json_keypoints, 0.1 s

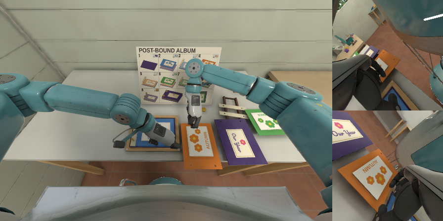R 401 -108 922, -1 12 -99, -100 -6 0, 29, tips 16 16 107, 16 77 108, 6 44 74. L 280 8 924, 0 -1 -100, 23 97 -1, 29, tips 16 -16 107, 16 -77 108, 6 -44 74. Base. Head 0 54. Camera 137 0 1363, 58 0 -81, 0 -100 0
{"right": {"points": [401.8, -122.4, 1041.2, 425.9, -106.9, 922.0, 376.6, -109.7, 922.0], "thumb": [15.6, 16.0, 107.2], "index": [16.3, 77.2, 107.7], "middle": [6.4, 43.5, 73.9]}, "left": {"points": [279.5, 9.2, 1043.7, 285.1, 32.1, 923.5, 274.0, -15.8, 924.0], "thumb": [16.2, -16.4, 106.7], "index": [15.9, -77.5, 107.6], "middle": [6.3, -43.6, 74.0]}, "base": [0.0, 0.0, 0.000], "head": [0.001, 0.948]}

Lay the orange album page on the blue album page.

{"right": {"points": [406.9, -159.0, 1040.4, 427.3, -142.9, 920.6, 380.4, -158.4, 920.7], "thumb": [15.2, 15.9, 107.0], "index": [16.2, 76.8, 106.9], "middle": [6.5, 43.5, 74.0]}, "left": {"points": [251.5, -22.8, 1042.6, 262.0, -1.8, 922.3, 240.9, -46.1, 922.8], "thumb": [16.3, -16.0, 106.5], "index": [15.7, -77.6, 107.6], "middle": [6.3, -43.6, 74.1]}, "base": [-0.1, 0.1, 0.000]}
